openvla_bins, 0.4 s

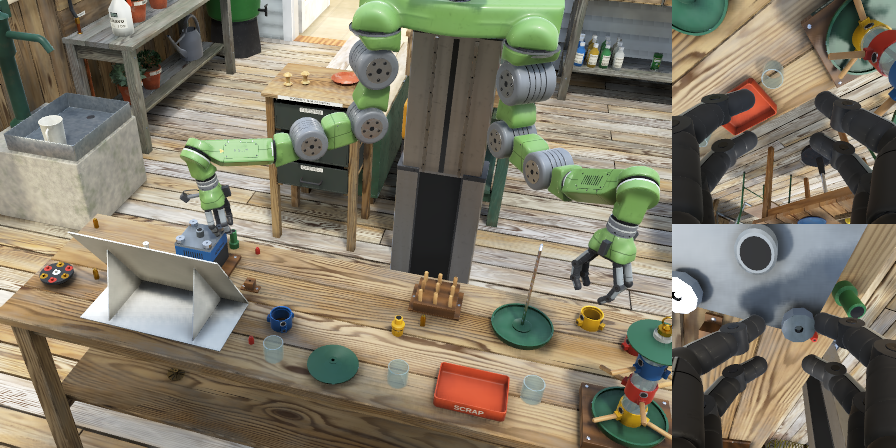R -331 8 1926, 18 79 59, -7 -59 81, 34, tips 19 -21 146, 18 29 148, -18 22 147, -18 -22 146. L 576 146 1459, -17 87 46, 62 46 -64, 44, tips 18 30 146, 18 -30 147, -18 -29 146, -18 30 147. Base. Camera 1270, 1 -81 -58

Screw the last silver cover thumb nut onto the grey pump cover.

141 121 135 128 128 128 52 128 128 128 128 126 128 128 128 128 128 128 128 129 129 128 128 128 128 89 128 128 128 128 128 128 128 128 128 128 128 128 128 128 128
